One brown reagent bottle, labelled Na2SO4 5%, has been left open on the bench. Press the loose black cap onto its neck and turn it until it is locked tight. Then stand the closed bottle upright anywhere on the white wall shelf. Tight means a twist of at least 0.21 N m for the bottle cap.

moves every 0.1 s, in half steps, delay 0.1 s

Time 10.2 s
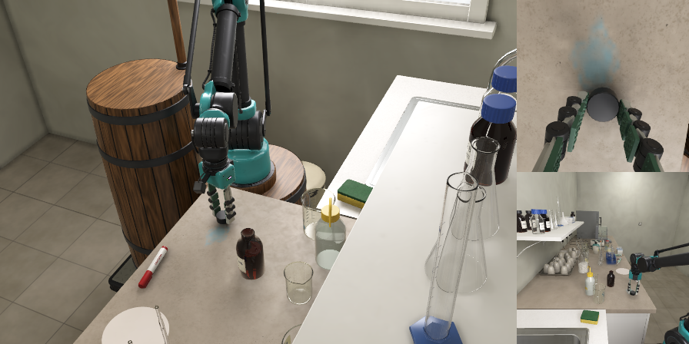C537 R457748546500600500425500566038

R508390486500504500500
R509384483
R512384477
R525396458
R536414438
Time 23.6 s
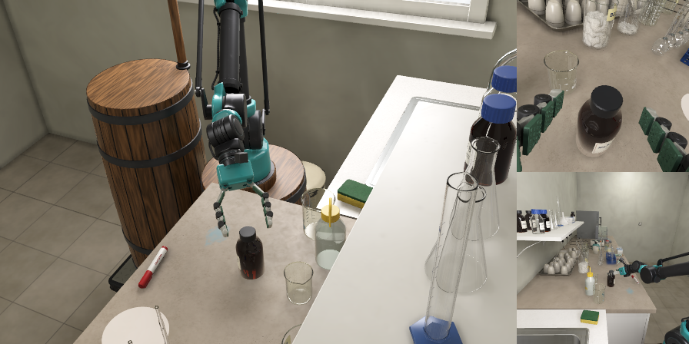C537 R475733505519549415402500478092

R503550485
R503538489
R503520496
hold
hold
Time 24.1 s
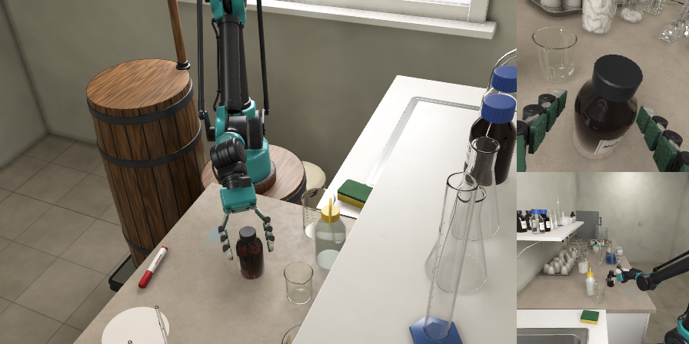C537 R476744501519550415402500478087

R499496503501500502460
R500496500500500500460
R500496500500500500460
hold
hold
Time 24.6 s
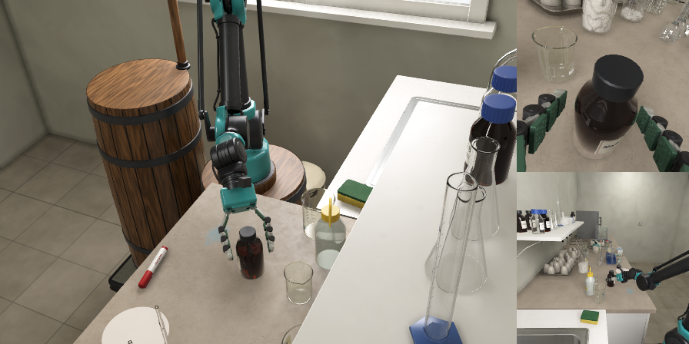C537 R476744501519550416402500478085

R499498503500500500460
R499498503500500500460
R501498502500500500490
R501498502500500500490
R501498502500500500490
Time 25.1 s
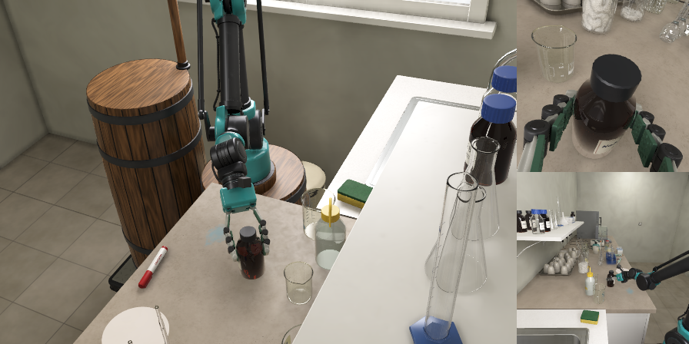C537 R476744501519550416402500478062

hold
hold
hold
hold
hold
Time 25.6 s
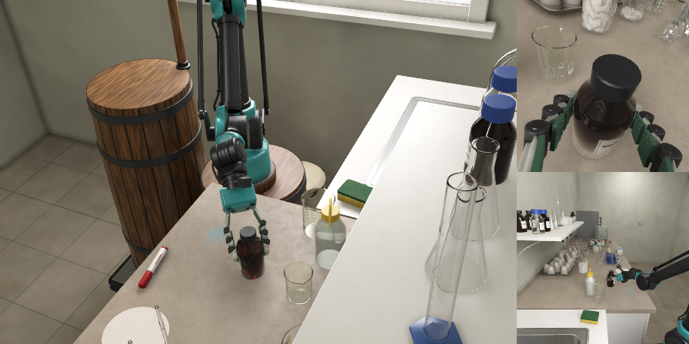C537 R476744501519550416402500478062

hold
R501466502
R501432502
R503400505
R506380503497498499500
R513372502
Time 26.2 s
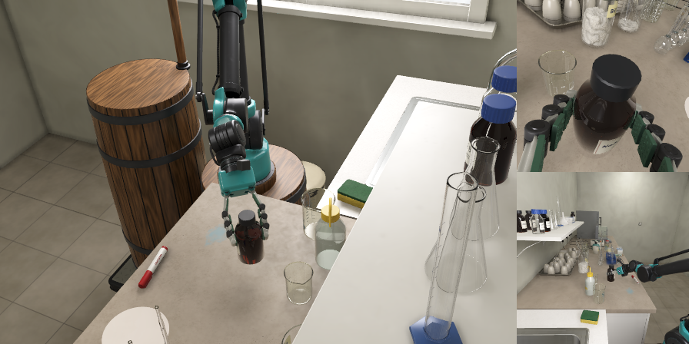C537 R477724501519551416403500478062

R521372500496496500500
R532376500496494500500
R538378499496492497500
R547382499496490497500
R556386498497490499500
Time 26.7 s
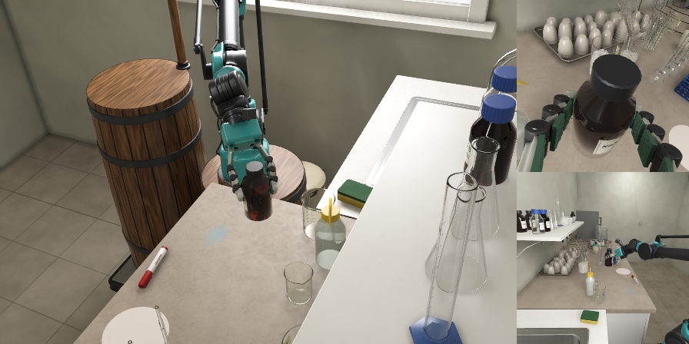C537 R486691501524551417404500472062

R564388499497488499500
R568390498497486499500
R570392497499486498500
R571394499499488498500
R571394499497488499500
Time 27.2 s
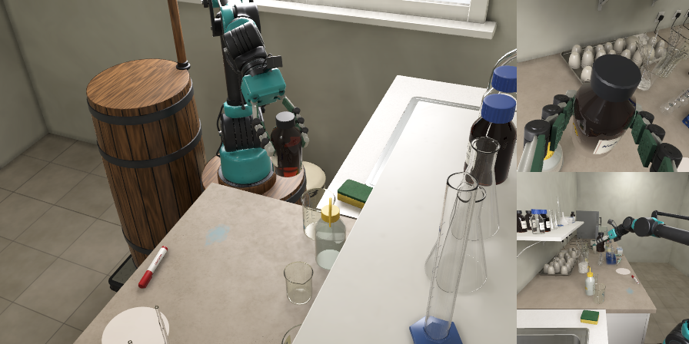C537 R505661500533551421408500462062

R571392499496486497500
R570392497496486497500
R571396497497486499500
R581404493499486498500
R590414488499484498500
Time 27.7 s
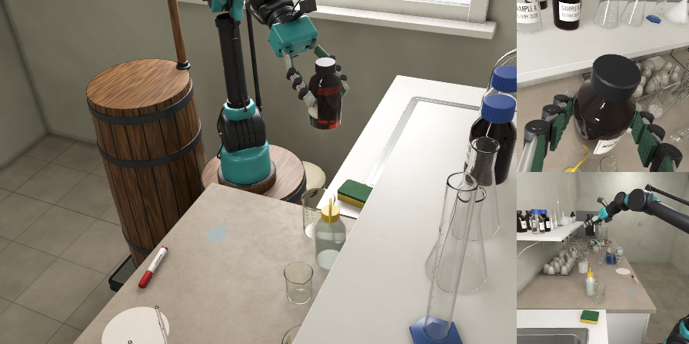C537 R525633499543551425413500450062

R602434482496484497500
R612454474496484497500
R618478468499484498500
R617500464499484498500
R609512466498486497500
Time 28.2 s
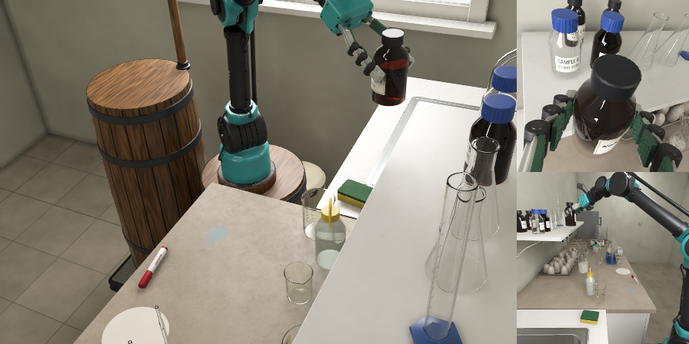C537 R556623491553551432421500438062

R596520471499488498500
R567532481499492498500
R537540488499496498500
R513524499
hold
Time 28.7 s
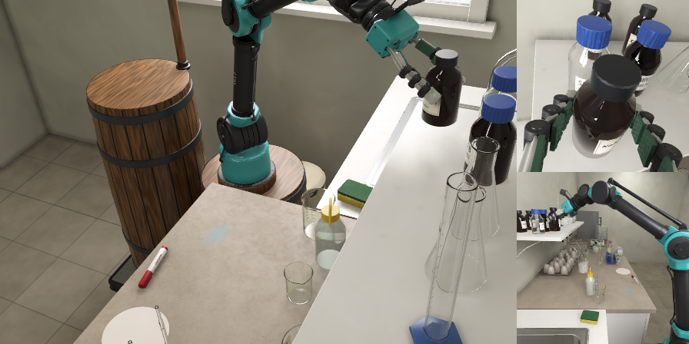C537 R573632485558550435425500433062

hold
hold
hold
hold
hold
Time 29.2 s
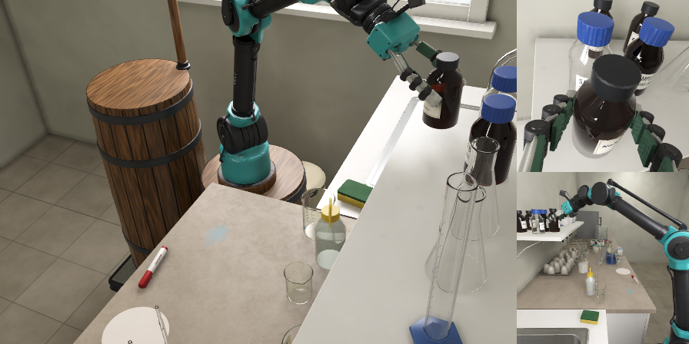C537 R573632485558550436425500433062

R497494506
hold
hold
hold
R498496505
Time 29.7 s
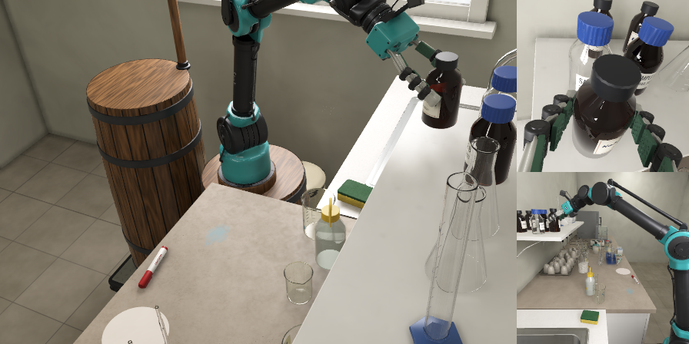C537 R572632485558550436425500433062

R498502505
R500506504
R499506503
R497506504
R498506505
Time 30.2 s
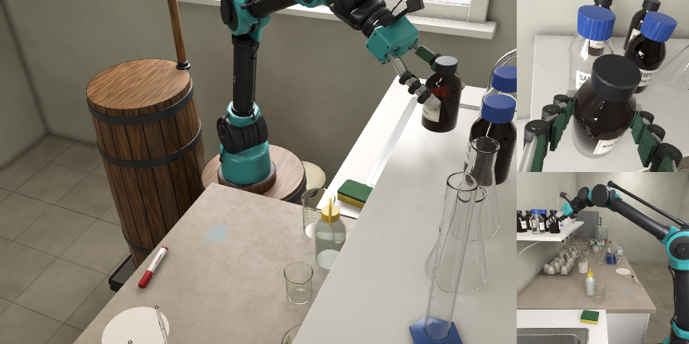C537 R572635485558550436425501433062

R498504505
R500504504
R497506504
R498506505
R499494503
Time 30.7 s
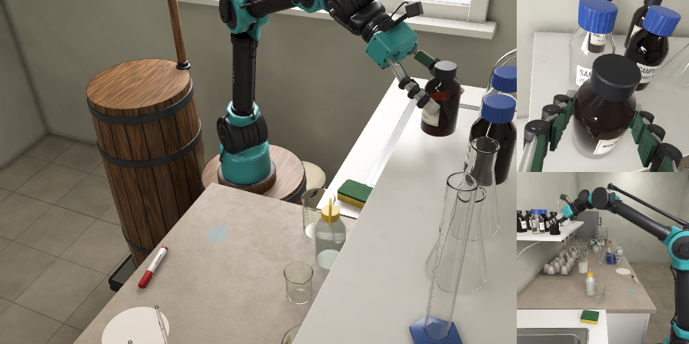C537 R572636486558549435425500433062

hold
hold
hold
hold
hold
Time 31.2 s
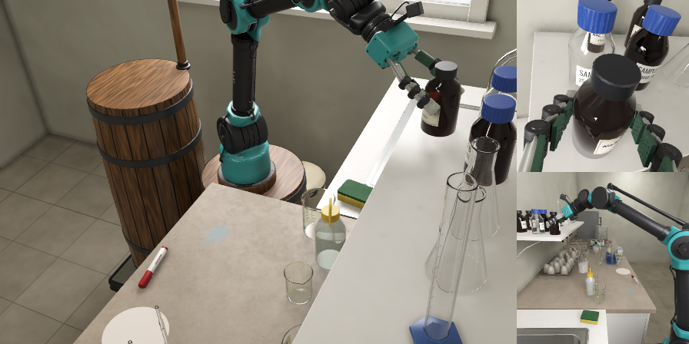C537 R572636485558550436425500433062

R498496505500500500516
hold
hold
hold
hold
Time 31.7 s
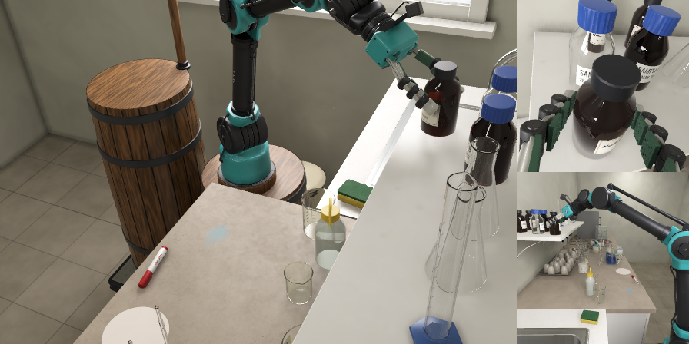C537 R572636485558550435425500433077

hold
R494492510498500501514
R481480524
R466468542
R453458554
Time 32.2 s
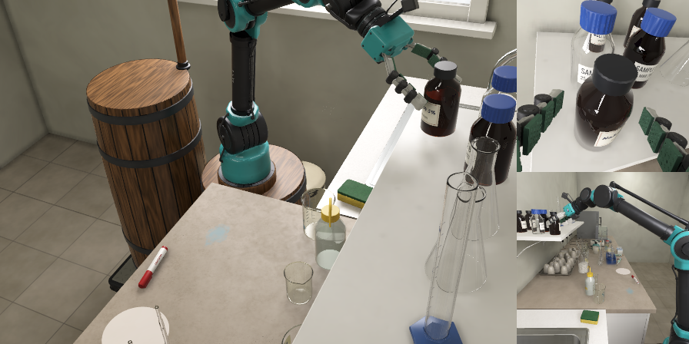C537 R568633490558550435425500433092

R447452562
R447452562
R452456557
R460462548
R472472532
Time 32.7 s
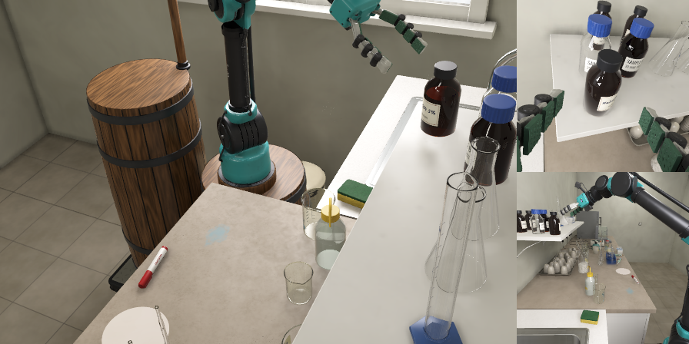C537 R555621505558550435425500433092

R487486514
hold
hold
hold
hold
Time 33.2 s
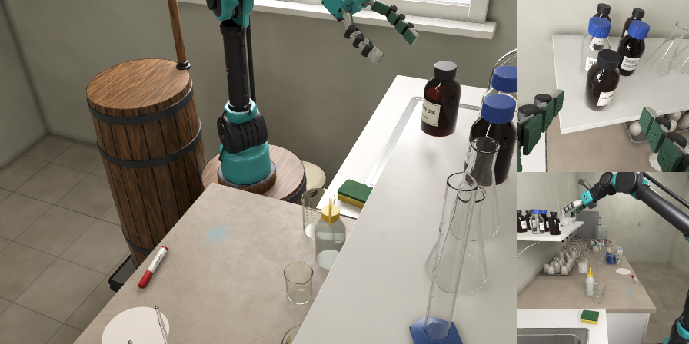C537 R553620506558550435425500433092

hold
hold
hold
hold
hold
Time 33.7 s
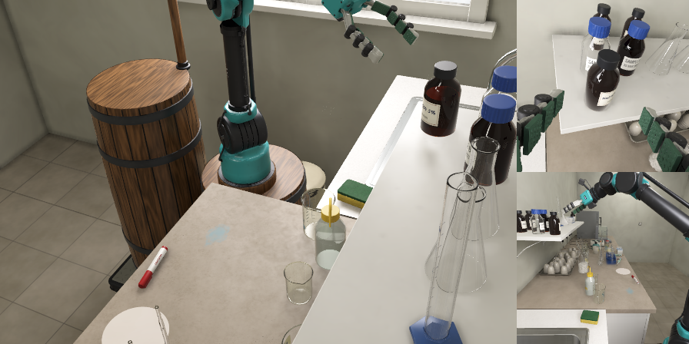C537 R553620506558550435425500433092

done
